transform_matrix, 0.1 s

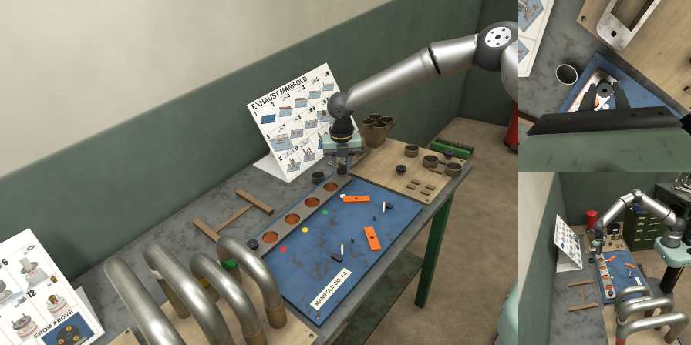R 641 -12 46, 1 0 -100, -75 -66 0, 31. Base. Camera 133 662 675, 67 -47 -58, -66 -74 -16
matrix: 0.664 -0.748 0.005 0.641 -0.748 -0.664 0.000 -0.012 0.004 -0.004 -1.000 0.046; gripper: 0.031
base: 0.000 0.000 0.000

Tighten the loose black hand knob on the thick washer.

matrix: 0.269 -0.963 0.004 0.641 -0.963 -0.269 -0.003 -0.013 0.004 -0.004 -1.000 0.046; gripper: 0.000
